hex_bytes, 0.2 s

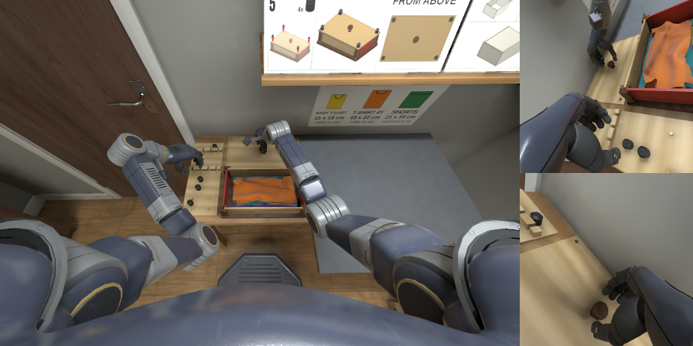R 9 677 524, 0 100 0, -33 0 95, 44, tips 15 18 124, 21 77 125, 4 77 125, -13 77 121, -28 80 109. L -249 597 359, 0 100 0, -72 0 -70, 40, tips 15 -20 125, 21 -74 125, 4 -74 125, -13 -75 122, -28 -77 109. Base. Head 0 60. Camera 724, 0 87 50, 100 0 0

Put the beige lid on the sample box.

7F87FA8557EF7F77E38D57FF7CC80B7FE80D80D8007F280A8017EE80180C7E680080080080080080080095C800800800800800800800800800800800800800800800800800800800800
